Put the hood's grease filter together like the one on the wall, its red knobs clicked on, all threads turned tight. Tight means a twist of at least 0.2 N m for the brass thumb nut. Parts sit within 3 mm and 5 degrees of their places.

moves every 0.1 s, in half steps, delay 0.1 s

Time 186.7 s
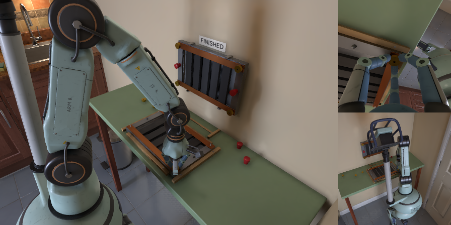C537 R504657379500600500410500456020t500482646i516509646m484509646e453525367

hold
R502500501t500509496i489493494m511491494
R502500501500488500500t500503499i496498498m504497498
R502500501500446500500t500499500i501501500m499501500
R500500500500404500500t500497500i502501500m497502500
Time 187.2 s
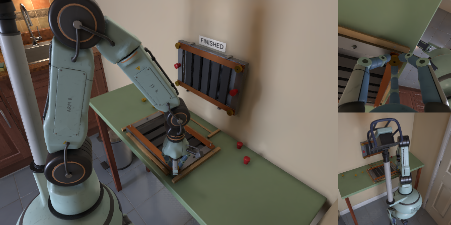C537 R505657379500600500415500448022t500481646i516510646m483509646e454525367

R500500500500386500500t500497500i502500500
R500500500500382500500
R500500500500382500500
R500500500500384500500t500501500
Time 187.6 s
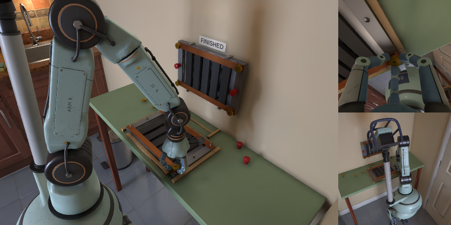C537 R505657379500600500483500402027t500478646i518511647m481511646e453525367

R500500500500380500500t500499500i501501500
R500500500500384500500i502501500m499501500
R500500500500382500500
R500500500500382500500
